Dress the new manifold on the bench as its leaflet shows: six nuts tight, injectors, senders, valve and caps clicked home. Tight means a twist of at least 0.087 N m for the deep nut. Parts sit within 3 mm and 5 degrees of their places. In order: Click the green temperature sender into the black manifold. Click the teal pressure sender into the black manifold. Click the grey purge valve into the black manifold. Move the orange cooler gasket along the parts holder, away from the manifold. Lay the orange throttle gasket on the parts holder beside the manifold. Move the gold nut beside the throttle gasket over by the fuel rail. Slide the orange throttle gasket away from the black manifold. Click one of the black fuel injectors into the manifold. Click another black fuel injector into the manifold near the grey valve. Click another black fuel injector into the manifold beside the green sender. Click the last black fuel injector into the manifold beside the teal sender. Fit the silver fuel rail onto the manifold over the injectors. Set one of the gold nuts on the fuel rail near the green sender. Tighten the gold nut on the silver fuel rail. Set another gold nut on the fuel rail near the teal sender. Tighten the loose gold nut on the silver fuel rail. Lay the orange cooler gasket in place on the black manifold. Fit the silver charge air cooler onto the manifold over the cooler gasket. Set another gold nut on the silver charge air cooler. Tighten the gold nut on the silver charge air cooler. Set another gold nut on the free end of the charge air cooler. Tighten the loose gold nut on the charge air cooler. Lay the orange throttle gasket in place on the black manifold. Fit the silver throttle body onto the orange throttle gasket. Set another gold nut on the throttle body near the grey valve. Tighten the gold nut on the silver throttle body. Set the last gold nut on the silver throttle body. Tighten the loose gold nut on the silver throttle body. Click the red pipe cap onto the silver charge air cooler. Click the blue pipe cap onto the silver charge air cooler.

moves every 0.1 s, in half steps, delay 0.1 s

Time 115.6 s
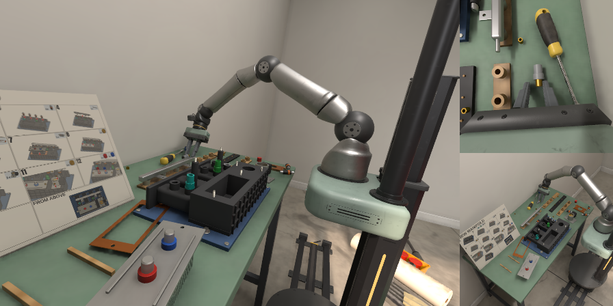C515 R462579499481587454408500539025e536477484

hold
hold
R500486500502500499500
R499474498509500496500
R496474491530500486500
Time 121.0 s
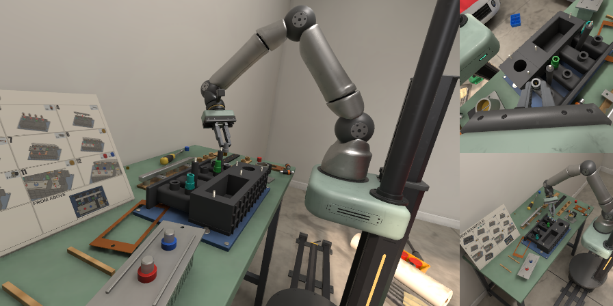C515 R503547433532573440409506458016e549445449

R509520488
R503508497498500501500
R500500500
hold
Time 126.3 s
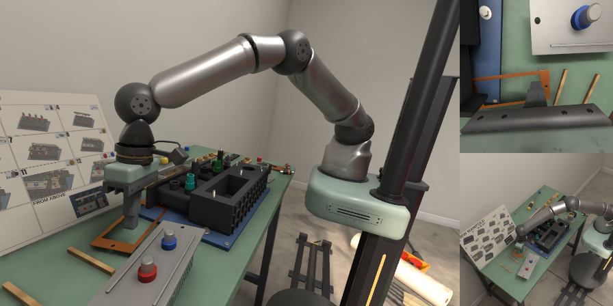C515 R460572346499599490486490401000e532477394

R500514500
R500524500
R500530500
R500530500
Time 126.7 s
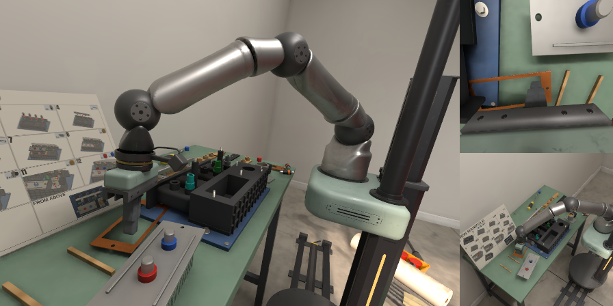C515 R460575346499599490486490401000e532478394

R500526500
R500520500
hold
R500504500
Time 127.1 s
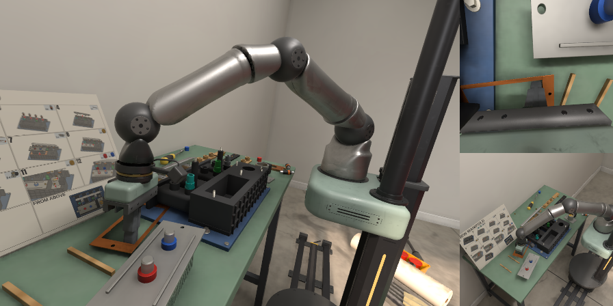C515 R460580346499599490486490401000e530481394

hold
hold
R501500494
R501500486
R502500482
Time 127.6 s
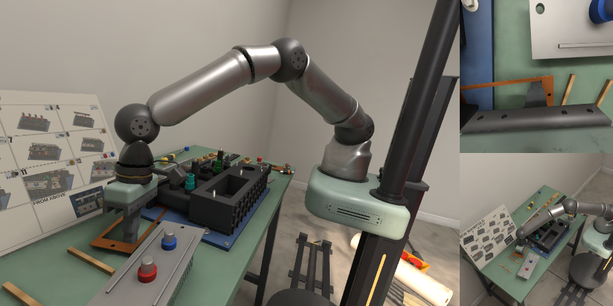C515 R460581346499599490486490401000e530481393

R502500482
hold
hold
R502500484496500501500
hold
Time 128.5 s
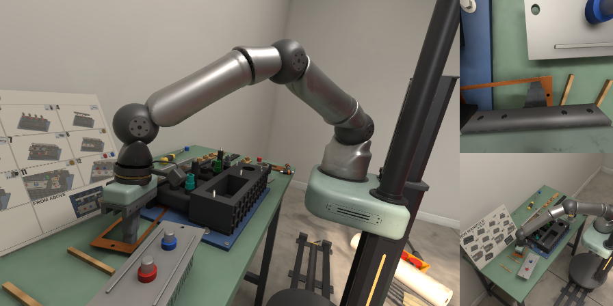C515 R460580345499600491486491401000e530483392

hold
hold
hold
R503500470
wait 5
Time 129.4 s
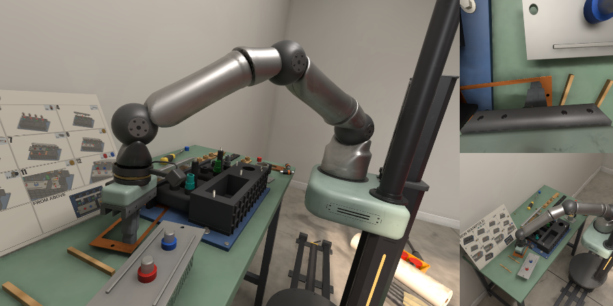C515 R460580345499600492485492401000e530483392

hold
hold
hold
hold
hold
hold
hold
hold
hold
hold
hold
hold
hold
hold
hold
hold
hold
hold
hold
hold
hold
hold
hold
hold
hold
hold
hold
hold
hold
hold
hold
hold
hold
hold
hold
hold
hold
hold
hold
hold
hold
hold
hold
hold
hold
hold
hold
R503500470
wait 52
R503500470
hold
hold
hold
hold
hold
hold
hold
hold
hold
hold
hold
hold
hold
hold
hold
hold
hold
hold
hold
hold
hold
hold
hold
hold
hold
hold
hold
hold
hold
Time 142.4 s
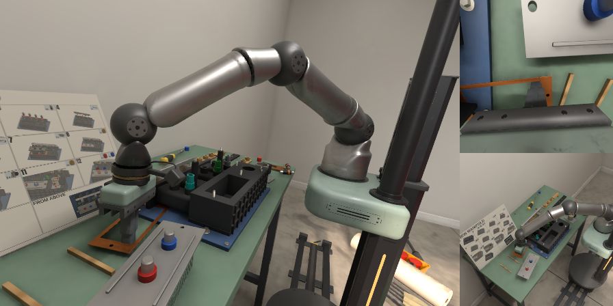C515 R459580345499600492485492401000e530483392

hold
hold
hold
hold
hold
hold
hold
hold
hold
hold
hold
hold
hold
hold
hold
hold
hold
hold
hold
hold
hold
hold
hold
R503500470
hold
hold
hold
hold
hold
hold
hold
hold
hold
hold
hold
hold
hold
hold
hold
hold
hold
hold
hold
hold
hold
hold
hold
hold
hold
hold
hold
hold
hold
hold
hold
hold
hold
hold
hold
hold
hold
hold
hold
hold
hold
hold
hold
hold
hold
hold
hold
hold
hold
hold
hold
hold
R503500470
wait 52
R503500470
hold
hold
hold
hold
hold
hold
hold
hold
hold
hold
hold
hold
hold
hold
hold
hold
hold
hold
hold
hold
hold
R503500470
hold
hold
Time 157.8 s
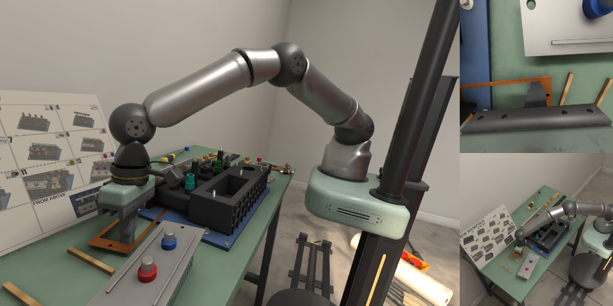C515 R459580345499600492485492401000e530484392

hold
hold
hold
hold
hold
hold
hold
hold
hold
hold
hold
hold
hold
hold
hold
hold
hold
hold
hold
hold
hold
hold
hold
hold
hold
hold
hold
hold
R503500470
hold
hold
hold
hold
hold
hold
hold
hold
hold
hold
hold
hold
hold
hold
hold
hold
hold
hold
R503500470
hold
hold
hold
hold
hold
hold
hold
hold
hold
hold
hold
hold
hold
hold
hold
hold
hold
hold
hold
hold
hold
hold
hold
hold
hold
hold
hold
hold
hold
hold
hold
hold
hold
R503500470
hold
hold
hold
hold
hold
hold
hold
hold
hold
hold
hold
hold
hold
hold
hold
hold
hold
hold
R503500470
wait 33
R503500470
hold
hold
hold
hold
hold
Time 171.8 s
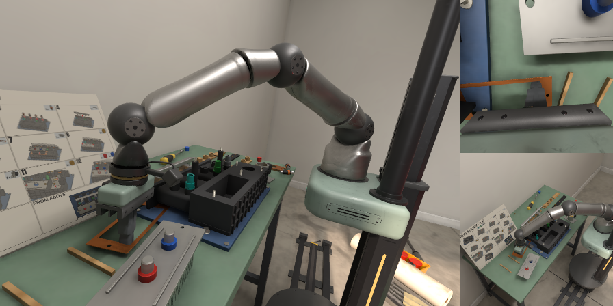C515 R459580345499600492485492401000e530485392

hold
hold
hold
hold
hold
hold
hold
hold
hold
hold
hold
hold
hold
hold
R503500470
hold
hold
hold
hold
hold
hold
hold
hold
hold
hold
hold
hold
hold
hold
hold
hold
hold
hold
hold
hold
hold
hold
hold
hold
hold
hold
hold
hold
hold
hold
hold
hold
R503500470
hold
hold
hold
hold
hold
hold
hold
hold
hold
hold
hold
hold
hold
hold
hold
hold
hold
hold
hold
hold
hold
R503500470
hold
hold
hold
hold
hold
hold
hold
hold
hold
hold
hold
hold
hold
hold
hold
hold
hold
hold
hold
hold
hold
hold
hold
hold
hold
hold
hold
hold
hold
hold
R503500470
hold
hold
hold
hold
hold
hold
hold
hold
hold
hold
hold
hold
hold
hold
hold
hold
hold
hold
hold
hold
hold
hold
hold
hold
hold
R503500470
hold
hold
hold
hold
hold
hold
hold
hold
hold
hold
hold
hold
hold
hold
hold
hold
hold
hold
hold
hold
hold
hold
hold
hold
hold
hold
hold
R503500470
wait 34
R503500470
hold
hold
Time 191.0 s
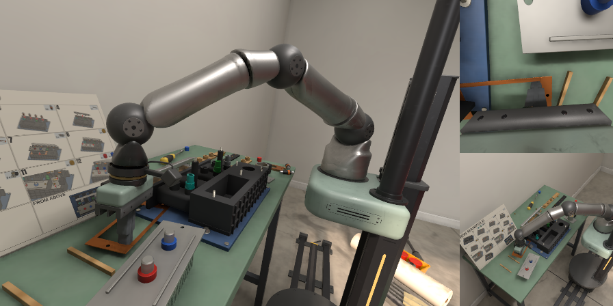C515 R458581345499600492485492401000e529485392

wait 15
R502500476
R503500480
hold
hold
R502500484
R501500488
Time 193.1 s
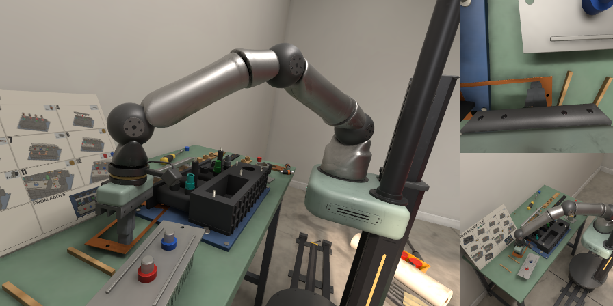C515 R458581345499600491485491401000e529485392

hold
hold
R502500484
R503500480
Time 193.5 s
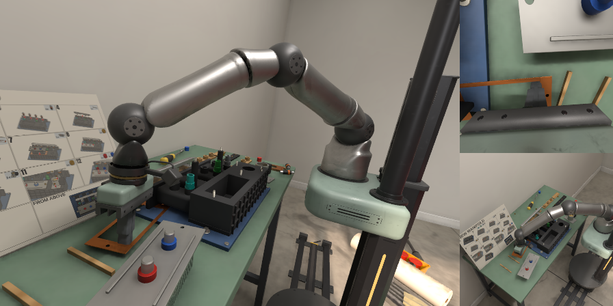C515 R458581344498600491486490402000e529484392

hold
hold
hold
R504500474
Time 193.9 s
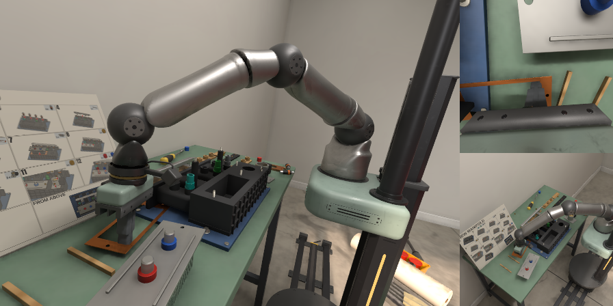C515 R458580345499600491485491402000e529485392

R503500468
hold
R503500468
hold
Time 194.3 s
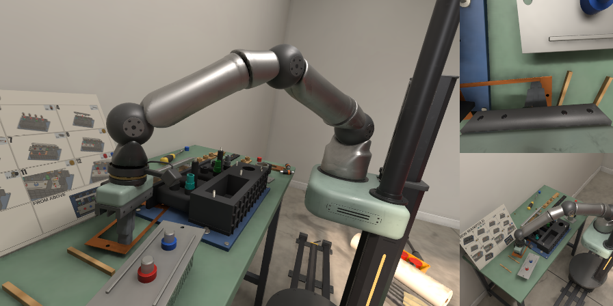C515 R458580345499600492485492401000e529485392

hold
R507500471
R511500472
R513500472
hold
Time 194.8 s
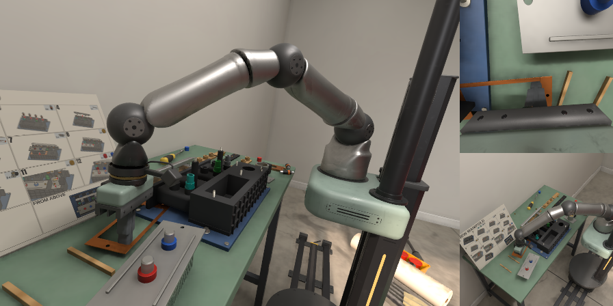C515 R458580345498600492485492401000e530485392

hold
hold
hold
hold
R511500472
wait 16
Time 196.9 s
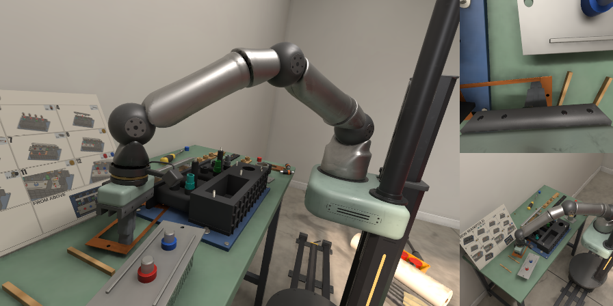C515 R458580345498600492485492401000e530484392

hold
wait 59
R509500471
R513500470
hold
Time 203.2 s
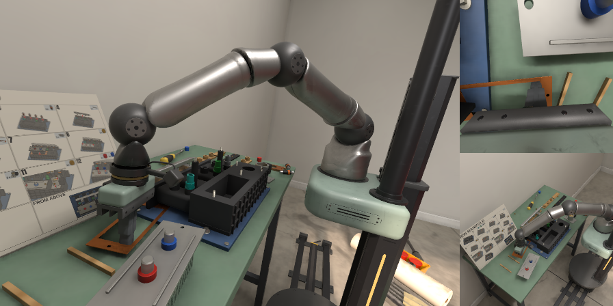C515 R459580344498600492485492401000e530484392

hold
hold
hold
hold
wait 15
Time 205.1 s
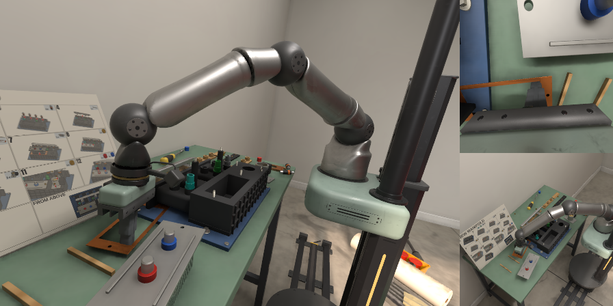C515 R459580344498600492485492401000e530483392

hold
hold
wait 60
R511500472
R513500470
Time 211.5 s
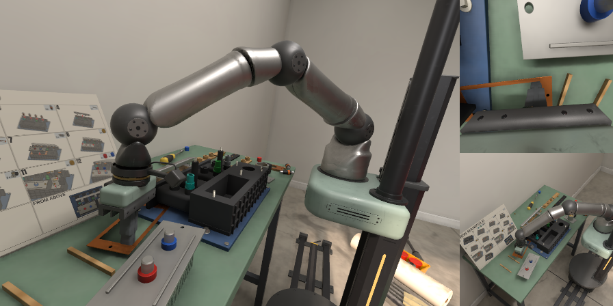C515 R459580344498600492485492401000e530483392

hold
hold
hold
hold
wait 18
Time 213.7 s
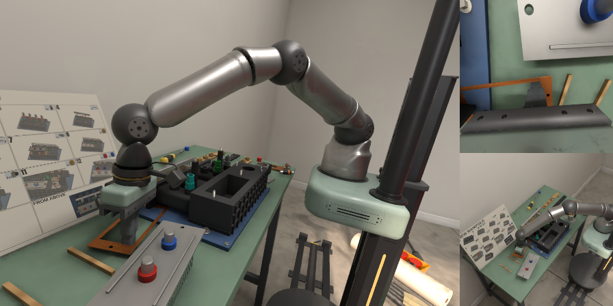C515 R460580344498600492485492401000e531483392

hold
hold
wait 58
R511500472
R513500470
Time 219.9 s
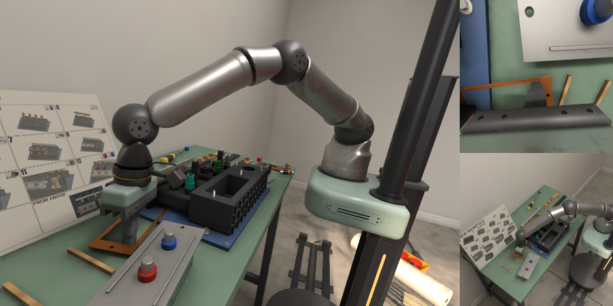C515 R460580344498600492485492401000e531483391

hold
hold
hold
hold
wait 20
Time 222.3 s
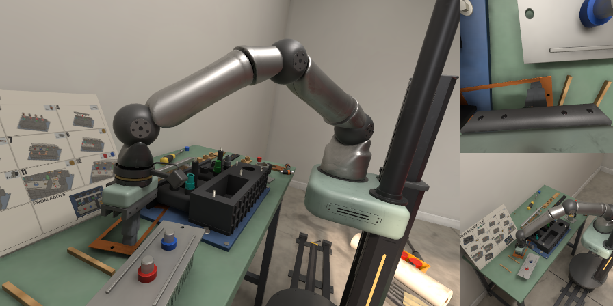C515 R461580344498600492485492401000e531482392

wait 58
R511500472
R511500470
R513500470
hold
hold
hold
hold
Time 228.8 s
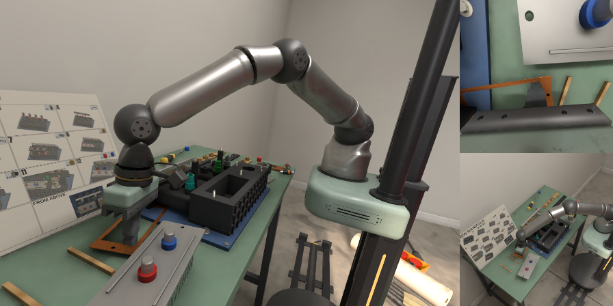C515 R461580344498600492485491401000e531482391

hold
hold
hold
hold
hold
hold
hold
hold
hold
hold
hold
hold
hold
hold
hold
hold
hold
R511500472
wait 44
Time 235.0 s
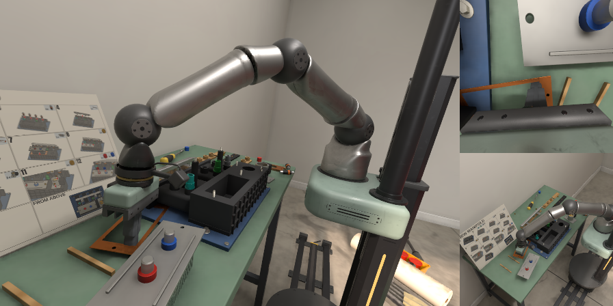C515 R461580344498600492486492401000e531482391

hold
hold
hold
hold
hold
hold
hold
hold
hold
hold
hold
hold
hold
hold
hold
hold
R511500472
R511500470
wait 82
R511500470
hold
hold
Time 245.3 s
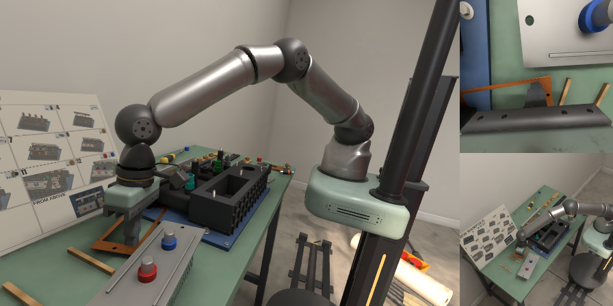C515 R462580344498600492486492401000e531482391

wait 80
R509500469
hold
R511500470
hold
hold
hold
hold
hold
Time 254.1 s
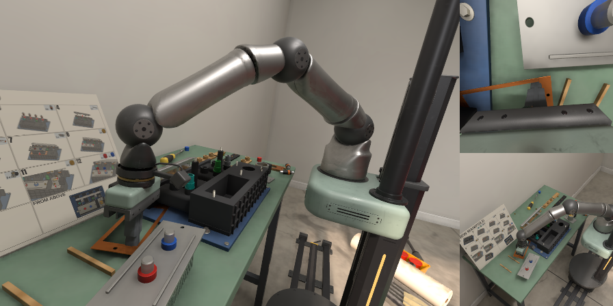C515 R462580344498600492486492401000e531481391

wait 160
R509500469
hold
hold
hold
hold
hold
hold
hold
hold
hold
hold
hold
hold
hold
hold
hold
hold
hold
hold
hold
hold
hold
hold
hold
hold
hold
hold
hold
hold
hold
hold
hold
hold
hold
hold
hold
hold
hold
hold
hold
hold
hold
hold
hold
hold
hold
R509500469
hold
hold
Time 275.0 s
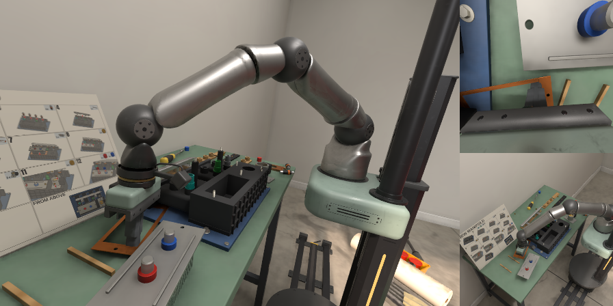C515 R462581343498600492486492401000e532481391

hold
hold
hold
hold
hold
hold
hold
hold
hold
hold
hold
hold
hold
hold
hold
hold
hold
hold
hold
hold
hold
hold
hold
hold
hold
hold
hold
hold
hold
hold
hold
hold
hold
hold
hold
R509500469
hold
hold
hold
hold
hold
hold
hold
hold
hold
hold
hold
hold
hold
hold
hold
hold
hold
hold
hold
hold
hold
hold
hold
hold
hold
hold
hold
hold
hold
hold
hold
hold
hold
hold
hold
hold
hold
hold
hold
hold
hold
hold
hold
hold
hold
hold
hold
hold
hold
hold
hold
hold
hold
hold
hold
hold
hold
hold
hold
hold
hold
hold
hold
hold
hold
hold
hold
hold
hold
hold
hold
hold
hold
hold
hold
hold
hold
hold
hold
hold
hold
hold
R509500469
hold
hold
hold
hold
hold
hold
hold
hold
hold
hold
hold
hold
hold
hold
hold
hold
hold
hold
hold
hold
hold
hold
hold
hold
hold
hold
hold
hold
hold
hold
hold
hold
hold
hold
hold
hold
hold
hold
hold
hold
hold
hold
hold
hold
hold
hold
hold
hold
hold
hold
hold
hold
hold
hold
hold
hold
hold
hold
hold
hold
hold
hold
hold
hold
hold
hold
hold
hold
hold
hold
hold
hold
hold
hold
hold
hold
hold
hold
hold
hold
hold
hold
R509500469
hold
hold
hold
hold
hold
hold
hold
hold
hold
hold
hold
hold
hold
hold
hold
hold
hold
hold
hold
hold
hold
hold
hold
hold
hold
hold
hold
hold
hold
hold
hold
hold
hold
hold
hold
hold
hold
hold
hold
hold
hold
hold
hold
hold
hold
hold
hold
hold
hold
hold
hold
hold
hold
hold
hold
hold
hold
hold
hold
hold
hold
hold
hold
hold
hold
hold
hold
hold
hold
hold
hold
hold
hold
hold
hold
hold
hold
hold
hold
hold
hold
hold
R509500469
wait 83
R509498469
hold
hold
hold
hold
hold
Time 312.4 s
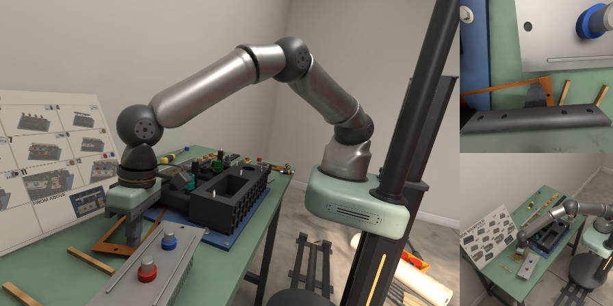C515 R463581343498600492486492401000e532481391

hold
hold
hold
hold
hold
hold
hold
hold
hold
hold
hold
hold
hold
hold
hold
hold
hold
hold
hold
hold
hold
hold
hold
hold
hold
hold
hold
hold
hold
hold
hold
hold
hold
hold
hold
hold
hold
hold
hold
hold
hold
hold
hold
hold
hold
hold
hold
hold
hold
hold
hold
hold
hold
hold
hold
hold
hold
hold
hold
hold
hold
hold
hold
hold
hold
hold
hold
hold
hold
hold
hold
hold
hold
hold
hold
hold
hold
hold
R509498469
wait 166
R509500469
hold
hold
hold
hold
hold
hold
hold
hold
hold
hold
hold
hold
hold
hold
hold
hold
hold
hold
hold
hold
hold
hold
hold
hold
hold
hold
hold
hold
hold
hold
hold
hold
hold
hold
hold
hold
hold
hold
hold
hold
hold
hold
hold
hold
hold
hold
hold
hold
hold
hold
hold
hold
hold
hold
hold
hold
hold
hold
hold
hold
hold
hold
hold
hold
hold
hold
hold
hold
hold
hold
hold
hold
hold
hold
hold
hold
hold
hold
hold
hold
hold
hold
hold
R509498469
hold
hold
hold
hold
hold
hold
hold
hold
hold
hold
hold
hold
hold
hold
hold
hold
hold
hold
hold
hold
hold
hold
hold
hold
hold
hold
hold
hold
hold
hold
hold
hold
hold
hold
hold
hold
hold
hold
hold
hold
hold
hold
hold
hold
hold
hold
hold
hold
hold
hold
hold
hold
hold
hold
hold
hold
hold
hold
hold
hold
hold
hold
hold
hold
hold
hold
hold
hold
hold
hold
hold
hold
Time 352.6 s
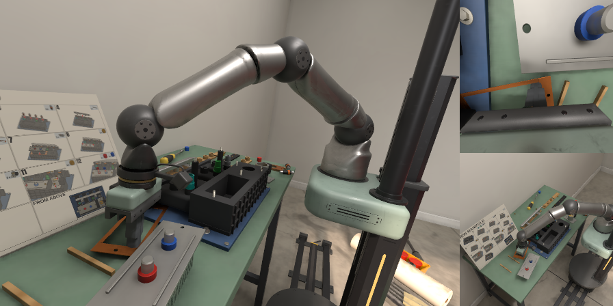C515 R463581343498600492486492401000e532481391

hold
hold
hold
hold
hold
hold
hold
hold
hold
hold
hold
hold
R509498469
hold
hold
hold
hold
hold
hold
hold
hold
hold
hold
hold
hold
hold
hold
hold
hold
hold
hold
hold
hold
hold
hold
hold
hold
hold
hold
hold
hold
hold
hold
hold
hold
hold
hold
hold
hold
hold
hold
hold
hold
hold
hold
hold
hold
hold
hold
hold
hold
hold
hold
hold
hold
hold
hold
hold
hold
hold
hold
hold
hold
hold
hold
hold
hold
hold
hold
hold
hold
hold
hold
hold
hold
hold
hold
hold
hold
hold
hold
hold
hold
hold
hold
hold
R509498469
hold
hold
hold
hold
hold
hold
hold
hold
hold
hold
hold
hold
hold
hold
hold
hold
hold
hold
hold
hold
hold
hold
hold
hold
hold
hold
hold
hold
hold
hold
hold
hold
hold
hold
hold
hold
hold
hold
hold
hold
hold
hold
hold
hold
hold
hold
hold
hold
hold
hold
hold
hold
hold
hold
hold
hold
hold
hold
hold
hold
hold
hold
hold
hold
hold
hold
hold
hold
hold
hold
hold
hold
hold
hold
hold
hold
hold
hold
hold
hold
hold
hold
hold
R509498469
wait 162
R509498469
hold
hold
hold
hold
hold
hold
hold
hold
hold
hold
hold
hold
hold
hold
hold
hold
hold
hold
hold
hold
hold
hold
hold
hold
hold
hold
hold
hold
hold
hold
hold
hold
hold
hold
hold
hold
hold
hold
hold
hold
hold
hold
hold
hold
hold
hold
hold
hold
hold
hold
hold
hold
hold
hold
hold
hold
hold
hold
hold
hold
hold
hold
hold
hold
hold
hold
hold
hold
hold
hold
hold
hold
hold
hold
hold
hold
hold
hold
hold
hold
hold
hold
hold
hold
hold
hold
hold
hold
hold
hold
hold
hold
hold
hold
hold
hold
hold
hold
hold
hold
hold
hold
hold
hold
hold
hold
hold
hold
hold
hold
hold
hold
hold
hold
hold
hold
hold
hold
hold
hold
hold
hold
hold
hold
hold
hold
hold
hold
hold
hold
hold
hold
hold
hold
hold
hold
